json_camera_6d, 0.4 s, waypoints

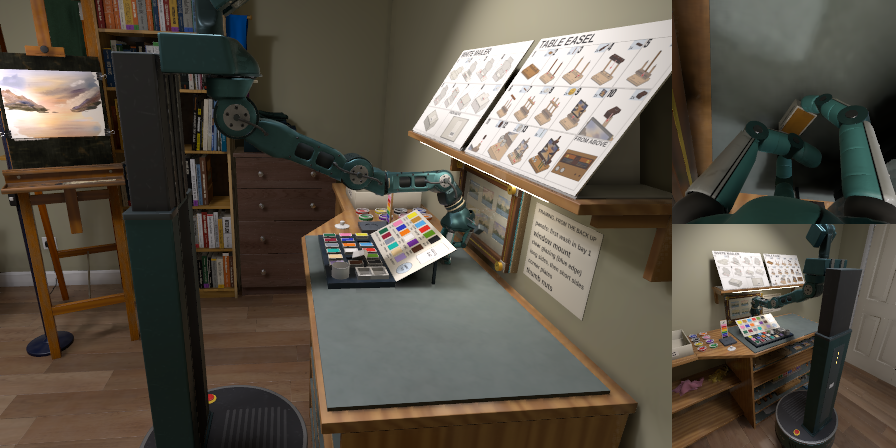R 358 100 1303, -7 94 32, -99 -10 7, 45, tips 0 30 106, 27 15 154, -27 16 153. Base. Camera 1361, 3 -95 -32
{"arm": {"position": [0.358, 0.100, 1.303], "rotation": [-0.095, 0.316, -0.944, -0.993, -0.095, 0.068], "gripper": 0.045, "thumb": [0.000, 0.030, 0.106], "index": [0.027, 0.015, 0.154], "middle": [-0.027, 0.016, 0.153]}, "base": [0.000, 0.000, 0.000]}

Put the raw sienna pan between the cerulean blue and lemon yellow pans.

{"arm": {"position": [0.390, 0.040, 1.297], "rotation": [-0.168, 0.545, -0.821, -0.946, 0.147, 0.290], "gripper": 0.030, "thumb": [0.000, 0.030, 0.107], "index": [0.017, 0.010, 0.151], "middle": [-0.017, 0.010, 0.150]}, "base": [0.000, 0.000, -0.001]}
